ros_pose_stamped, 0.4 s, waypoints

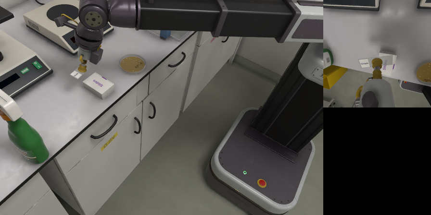R 664 -634 79, 20 -20 -96, -93 -34 -13, 0. Camera 994 -171 605, -54 -30 -78, -58 81 9
pose: {position: {x: 0.6635, y: -0.6338, z: 0.0787}, orientation: {x: 0.805, y: -0.576, z: 0.142, w: 0.023}}
gripper: {position: 0.0000}

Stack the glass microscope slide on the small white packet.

pose: {position: {x: 0.6440, y: -0.6068, z: 0.0781}, orientation: {x: 0.802, y: -0.573, z: 0.168, w: 0.029}}
